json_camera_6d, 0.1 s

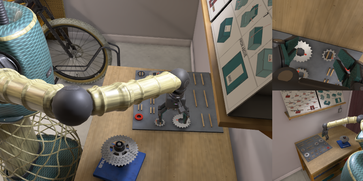R 165 125 1286, -2 74 67, -100 -6 4, 96. Camera 1044, 1 -74 -67
{"arm": {"position": [0.165, 0.125, 1.286], "rotation": [-0.068, 0.671, -0.738, -0.998, -0.060, 0.037], "gripper": 0.096}}

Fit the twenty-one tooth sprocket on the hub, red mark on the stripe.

{"arm": {"position": [0.198, 0.127, 1.326], "rotation": [-0.048, 0.673, -0.738, -0.999, -0.040, 0.028], "gripper": 0.096}}
